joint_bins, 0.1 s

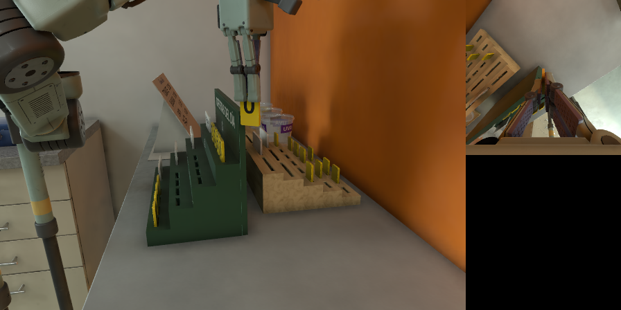R joints 81 114 -61 95 -62 113 67, 611 -200 289, 1 -1 -100, -65 -76 0, 4. Torso joints 618. Base. Camera 504 -763 359, 13 95 -30, 99 -14 -4

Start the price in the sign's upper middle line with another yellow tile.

135 127 133 139 134 126 158 0 128 128 128 128
